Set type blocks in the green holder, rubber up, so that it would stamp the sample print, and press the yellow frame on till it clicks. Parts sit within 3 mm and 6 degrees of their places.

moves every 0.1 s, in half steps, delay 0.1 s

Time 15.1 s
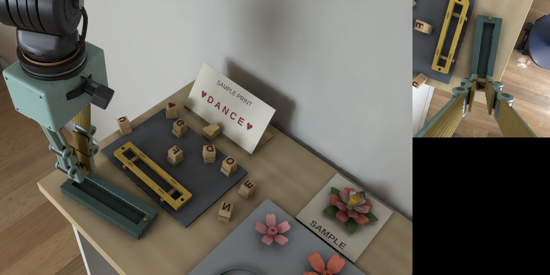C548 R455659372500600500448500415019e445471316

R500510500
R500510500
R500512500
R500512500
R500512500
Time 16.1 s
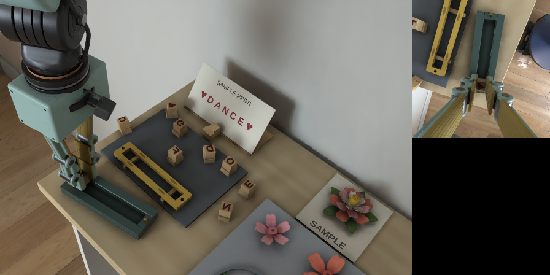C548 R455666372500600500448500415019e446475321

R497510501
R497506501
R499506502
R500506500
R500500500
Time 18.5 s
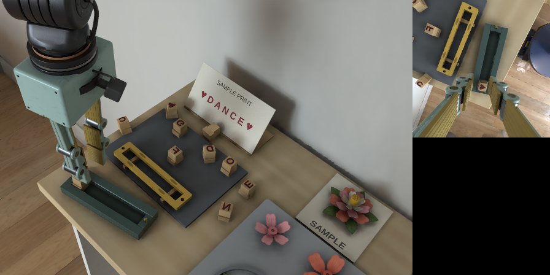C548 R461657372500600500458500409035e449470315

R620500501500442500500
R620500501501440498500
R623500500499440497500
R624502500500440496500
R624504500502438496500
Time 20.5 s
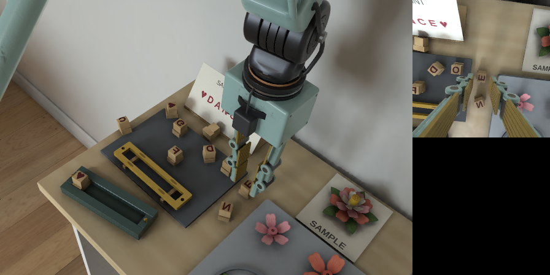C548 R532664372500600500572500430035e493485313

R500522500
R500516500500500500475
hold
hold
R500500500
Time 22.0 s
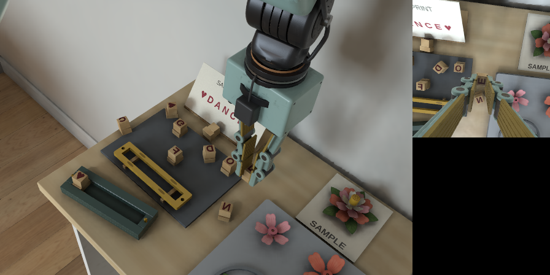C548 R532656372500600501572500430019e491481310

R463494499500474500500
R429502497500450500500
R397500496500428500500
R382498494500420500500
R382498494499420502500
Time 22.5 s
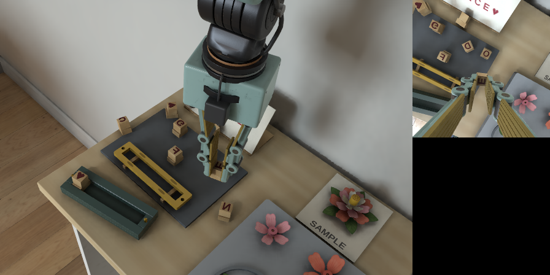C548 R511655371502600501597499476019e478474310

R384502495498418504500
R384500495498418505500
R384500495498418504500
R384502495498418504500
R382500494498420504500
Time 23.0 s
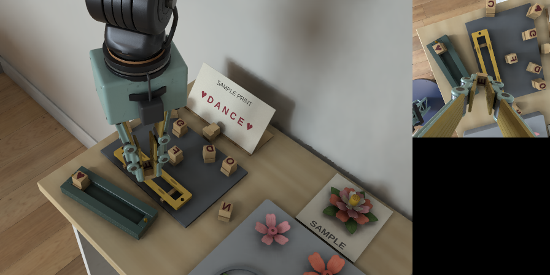C548 R479655370502600500585498552019e459470312

R389500494498424505500
R417502496498442505500
R451504498498464504500
R478512499500484504500
R496520500500496504500
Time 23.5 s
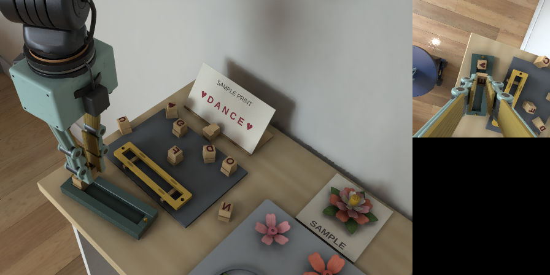C548 R460656369502600500553499585019e447468313

R502518501
hold
hold
hold
hold
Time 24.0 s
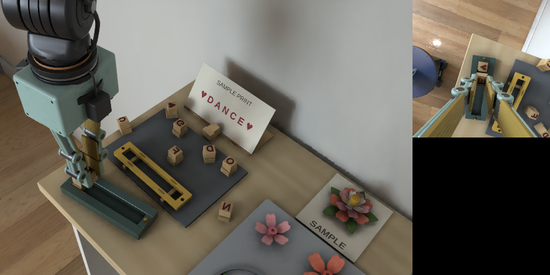C548 R459659369500600500553500585019e448470315

R500502500
R500506500
R499510502
R499510502
R500510500
R500510500
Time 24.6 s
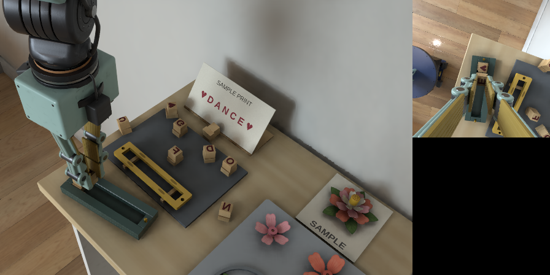C548 R459661369500600500553500585019e448471316

R500512500
R500512500
R501512498
R501510498
R500510500
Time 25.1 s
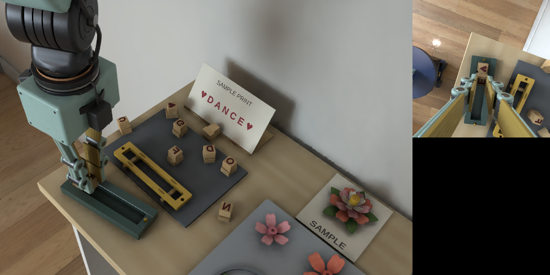C548 R460664369500600500553500585019e449473319

R499510502
R499512502
R500512500
R497510501
R497506501
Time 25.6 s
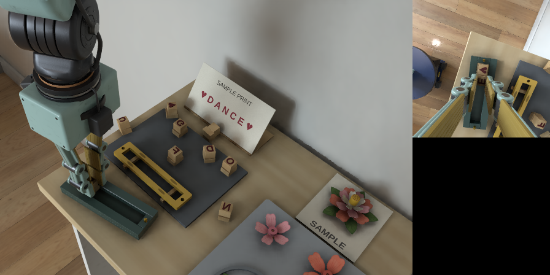C548 R459667369500600500553500585019e449475321

R497506501
R500506500
hold
R500500500
hold
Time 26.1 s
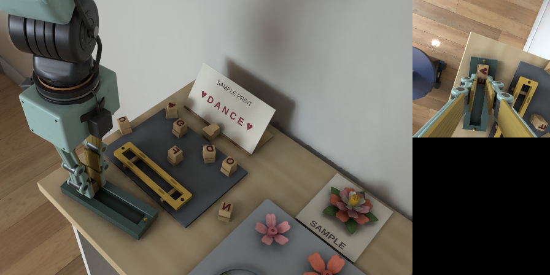C548 R459668369500600500553500585019e449476321

hold
hold
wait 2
R500500500500500500513
hold
hold
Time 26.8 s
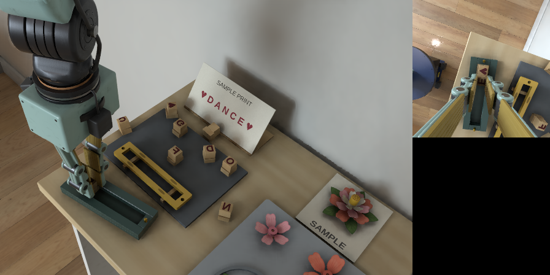C548 R459668369500600500553500585020e449476321

hold
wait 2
R500494500
R500480500
R500462500
R500448500
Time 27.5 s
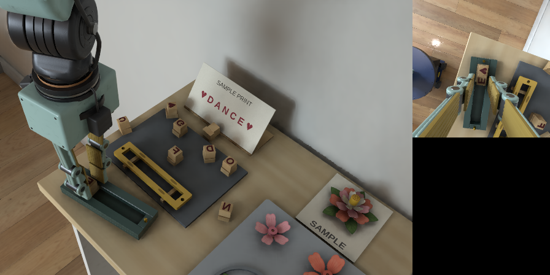C548 R459666369500600500553500585032e449474320

R502454510498494499503
R505478524496484500503
R510498552490468502500
R517502584486448502500
R521502606483434499500
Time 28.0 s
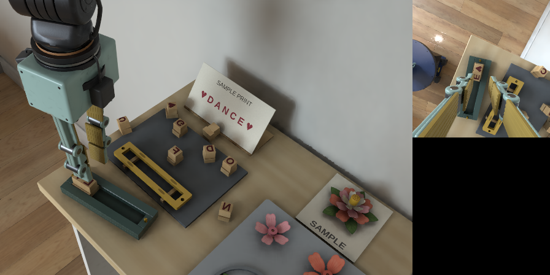C548 R461657377500600496536504593035e448475320

R520504612484430497500
R520506612485430494500
R522508613486430492500
R519510596491440491500
R514510567495458491500
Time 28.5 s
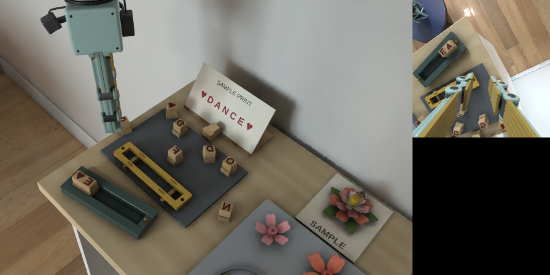C548 R466657404508598482478519596035e446491337

R509512535501478492500
R502520514504492495500
R501522503
R500512500
hold
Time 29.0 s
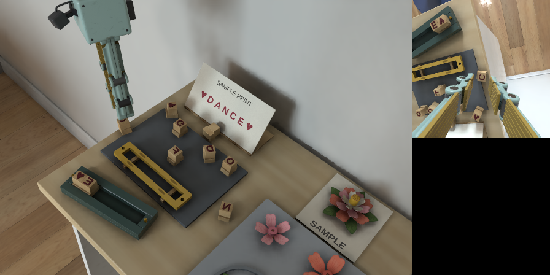C548 R468661414515597481460524589035e444499344

hold
hold
R501510498499496497500
R504520495499494497500
R504528495499496497500
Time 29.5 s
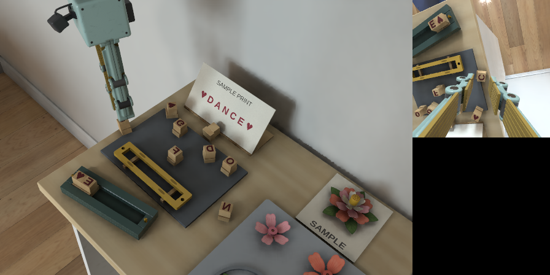C548 R468662414516597482460523588035e443499344

R506526496
R503520497
R503514497500500500475
hold
R500504500
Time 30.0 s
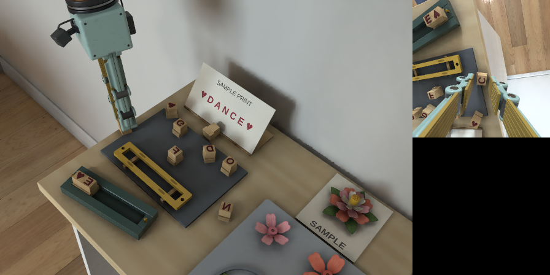C548 R469668413518597482458524588031e444503346

hold
hold
hold
R500498500
R500486500
R500472500
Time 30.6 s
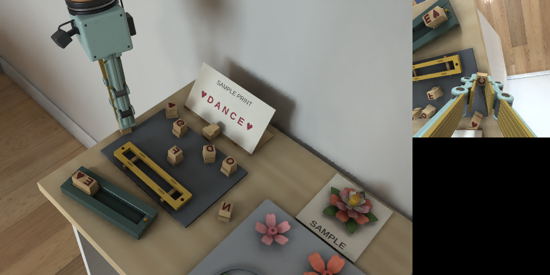C548 R469668413518597482458524588019e444502346

R500454500
R501444498500502500500
R499450482501510503500
R497468463503522503500
R492486429508544508500
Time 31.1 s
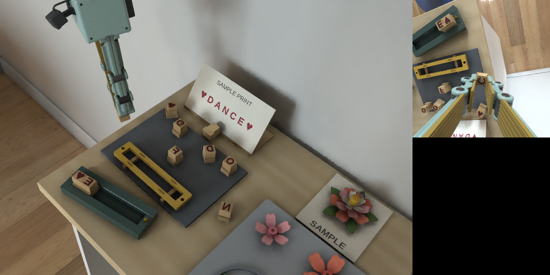C548 R469657411517597483461523589019e444495340

R488494398513562510500
R490498384515570511500
R488498383516572509500
R488500383515574506500
R489500388514570504500
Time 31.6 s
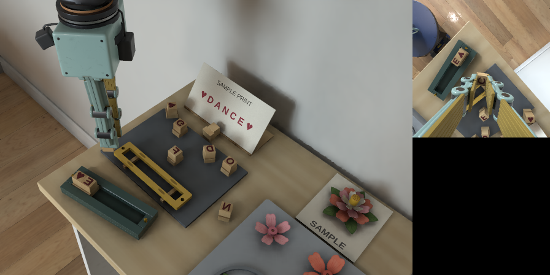C548 R466655385504600492513508599019e449477323

R492500415510550502500
R494504449504530502500
R497514477497514501500
R500522496
R501516503
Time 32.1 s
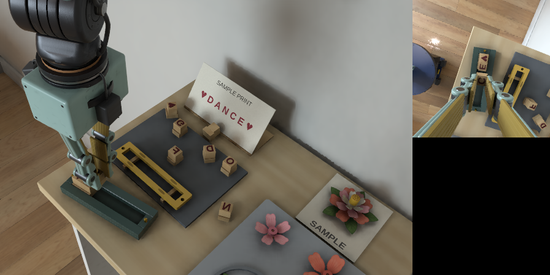C548 R464657366500600501552499585019e451468311

hold
hold
hold
R499502497
R498506499
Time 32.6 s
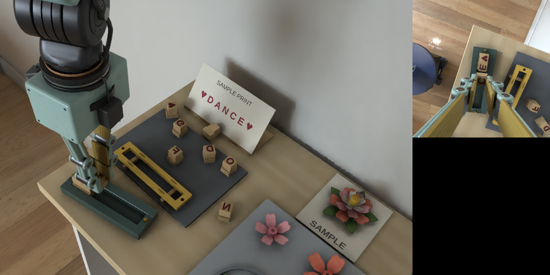C548 R464659366500600500552500585019e451469313

R500510500
R500510500
R500510500
R500510500
R500510500
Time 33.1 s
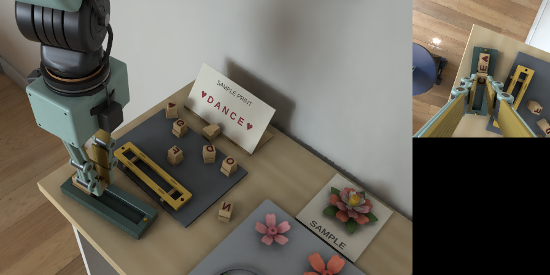C548 R464661366500600500552500585019e452471315

R500510500
R500512500
R500512500
R500512500
R500512500
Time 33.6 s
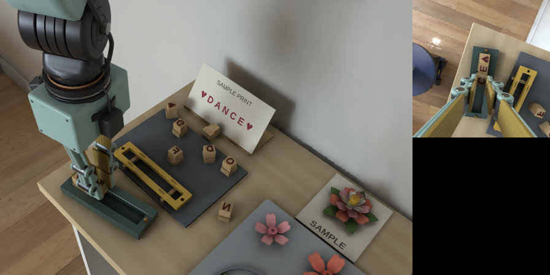C548 R464664366500600500552500585019e452473317

R500510500
R500510500
R499508502
R497508501
R497506501
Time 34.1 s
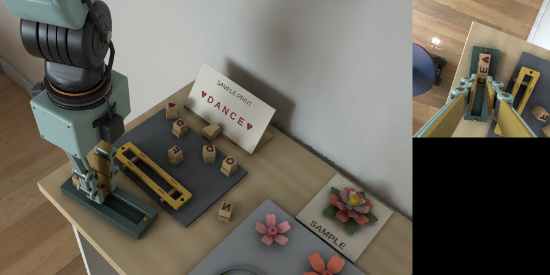C548 R464667366500600500552500585019e452475320

R499506502
R500500500
R500500500
hold
hold
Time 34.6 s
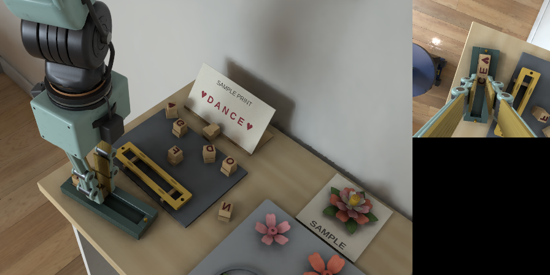C548 R464667366500600500552500585019e452475320

hold
hold
R500500500500502500513
hold
R500500500500500500500
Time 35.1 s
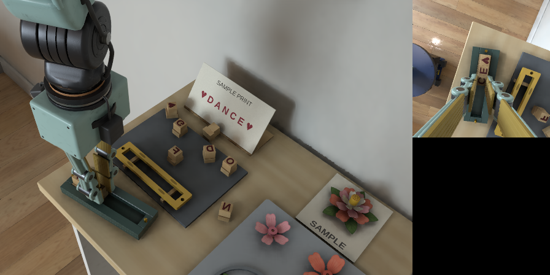C548 R464667366500600500552500585019e452475320

hold
hold
hold
R500498500
R500486500
R500470500
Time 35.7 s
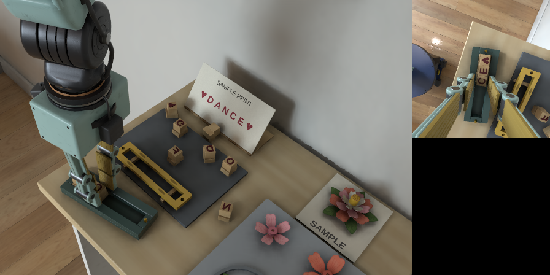C548 R464667366500600500552500585032e452474319

R500452500
R504450500500500500495
R518468499500498500500
R539492495499494502500
R576502492497490501500
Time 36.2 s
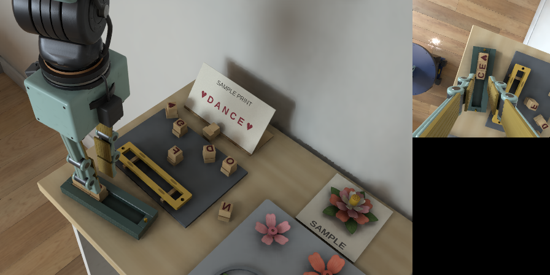C548 R465657366501600501552499585027e452468312

R605502490498488499500
R617500488500486500500
R618502486500484500500
R618502486501484498500
R617504488500486496500
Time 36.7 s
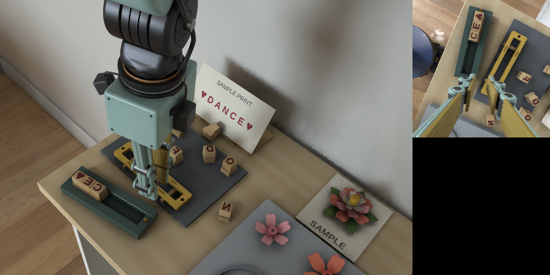C548 R492657363498600500541501591027e469471309

R617506488500486496500
R610508488500486496500
R583508491500490496500
R548508495500494496500
R519518497
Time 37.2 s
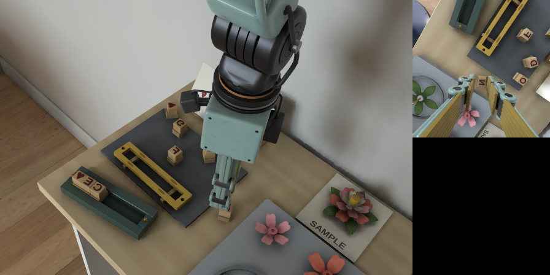C548 R521659360498600500529501596027e487475305

R507522499
R500514500
hold
hold
hold
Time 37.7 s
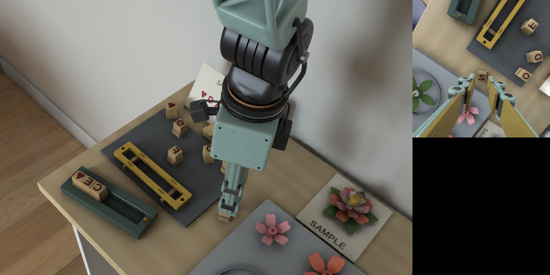C548 R523662360499600500528500596027e489478307

R501512503
R502522505
R500530504500502500500
R500528500
R500522500
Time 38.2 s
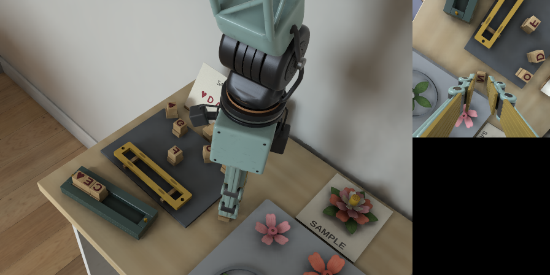C548 R524667360499600500529501596027e491481310

R500514500
R500506500
R500502500
hold
R500500500500500500483
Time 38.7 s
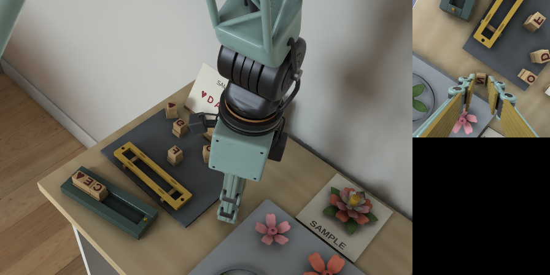C548 R524670360500600500529500596027e492483311

hold
hold
hold
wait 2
R500494500
R500480500
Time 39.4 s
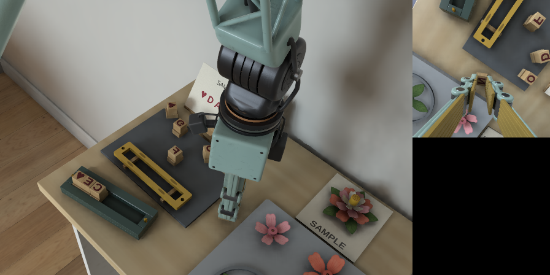C548 R524669360500600500529500596019e492483311

R500462500
R500448500
R500446500
R500454500
R493470501
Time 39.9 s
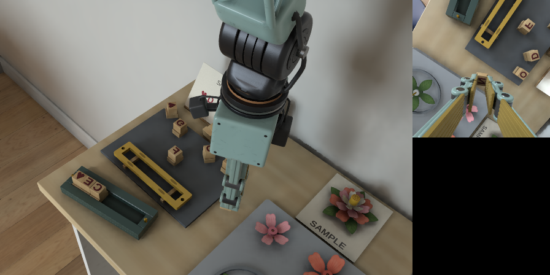C548 R524658360500600501529499596019e487475304

R478488501500502500500
R450498504500506500500
R417500505498512499500
R397500505498514499500
R391500504499514502500
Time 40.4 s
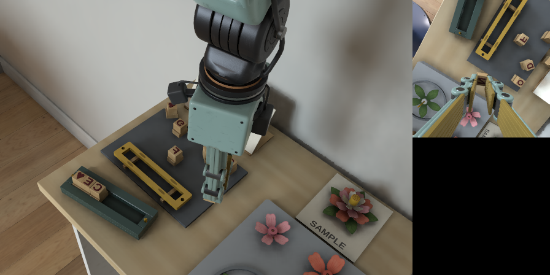C548 R513655361500600500534500594019e480472305

R393500505500514504500
R395500506500514504500
R393502505500514504500
R393502505500514504500
R409502503500512504500
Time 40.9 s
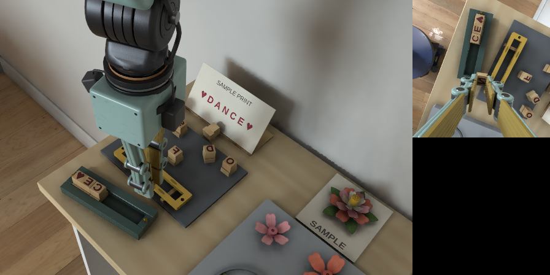C548 R484655363502600500546499589019e462468308

R437500503498508504500
R469508501500504504500
R490518502500502504500
R500520500
hold
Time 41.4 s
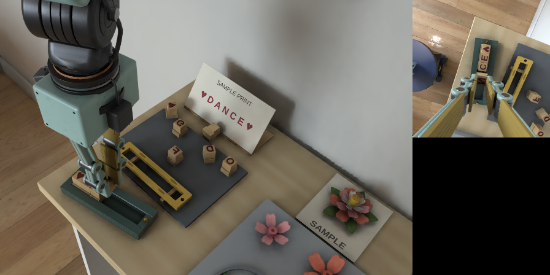C548 R469658363501600500552500585019e454469312

hold
hold
hold
R502502501
R501506503
R499508502
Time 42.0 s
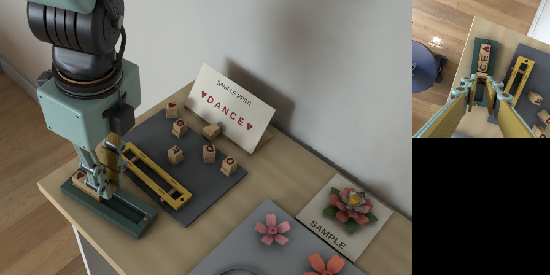C548 R469659363500600500552500585019e454469312

R500510500
R500510500
R500510500
R500510500
R500512500
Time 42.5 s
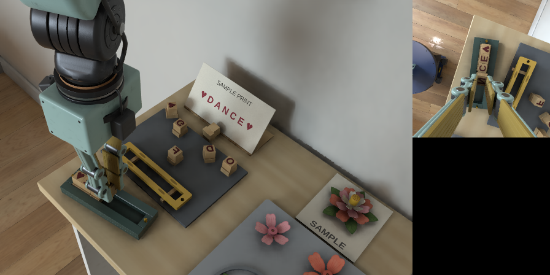C548 R469662363500600500552500585019e455471314

R500512500
R500510500
R500510500
R500512500
R500512500
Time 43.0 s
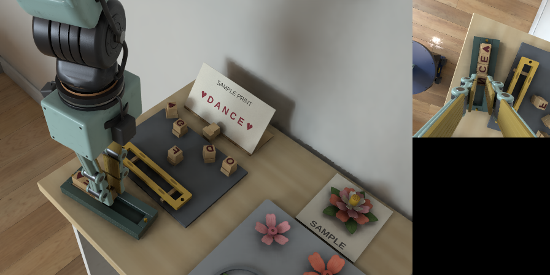C548 R469665363500600500552500585019e456473317

R500512500
R499510502
R497508501
R497506501
R500506500
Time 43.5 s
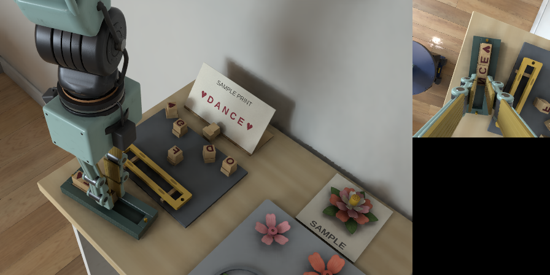C548 R469667364500600500552500585019e456474318

R500500500
hold
hold
hold
hold
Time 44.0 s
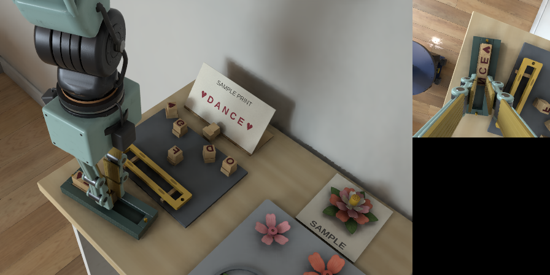C548 R468667364500600500552500585019e456474318

hold
R500500500500500500513
hold
hold
hold
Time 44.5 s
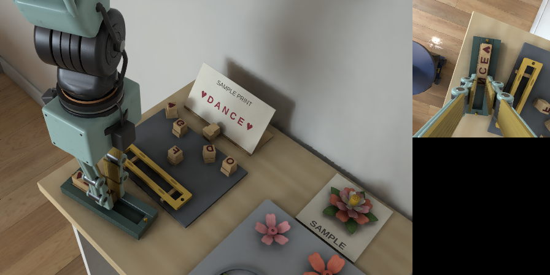C548 R468667364500600500552500585019e456474318

hold
hold
R500498500
R500486500
R500470500
R500452500
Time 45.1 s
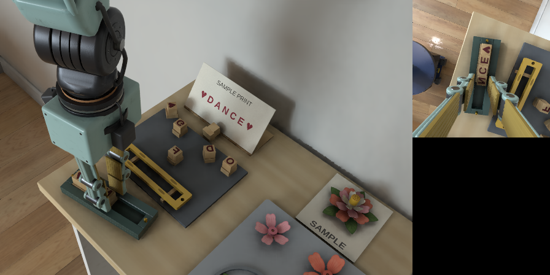C548 R468665364500600500552500585032e455472316

R503448503500502500506
R512468512498514499500
R525492527498530499500
R549504548496550498500
R565502561495568498500
